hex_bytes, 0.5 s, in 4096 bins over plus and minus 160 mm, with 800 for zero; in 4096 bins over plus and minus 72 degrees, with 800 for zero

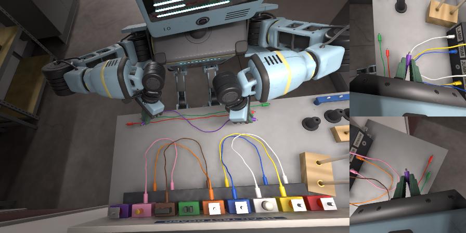R -199 600 256, -37 87 -31, -64 0 77, 12. L 193 603 244, 50 86 -11, -24 1 -97, 12. Base. Camera 734, -13 91 40, 99 14 0

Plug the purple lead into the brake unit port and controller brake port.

AE164680F8F380165CFFF5A4ADD5816D480D9F5FFF800800800
